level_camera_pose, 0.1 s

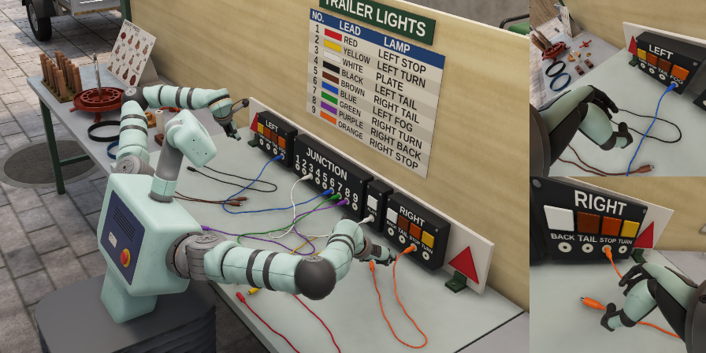R 319 1067 1369, 5 87 49, 99 1 -13, 23, tips 14 15 90, 14 64 91, 6 37 63. L -95 926 1862, 44 90 -7, 38 -26 -89, 12, tips 15 -22 90, 14 -57 91, 5 -37 62. Base. Camera 1918, 0 50 87, 100 0 0
R580767592505587549599501487023t500500500i500500500m500500500 L476732716544590493538474411012t500500500i500500500m500500500 B500500500

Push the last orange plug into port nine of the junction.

R579772594502587548600500495022t501499500 Lm500500501
